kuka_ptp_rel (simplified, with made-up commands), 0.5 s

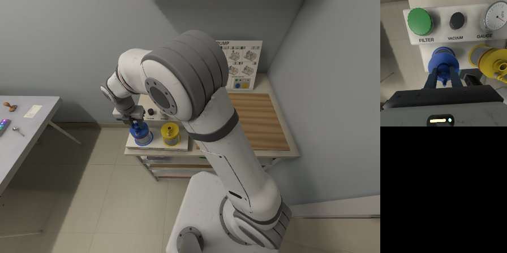R joints -71 34 95 0 52 52, 244 531 156, 0 -1 -100, 33 -95 1, 30. Torso joints 530. Base. Head 20 57. Camera -11 174 717, 51 19 -84, 35 -94 0

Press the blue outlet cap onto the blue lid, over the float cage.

PTP_REL {A1 0.00, A2 0.55, A3 0.22, A4 0.00, A5 -0.76, A6 0.00}
GRIP(0.3)
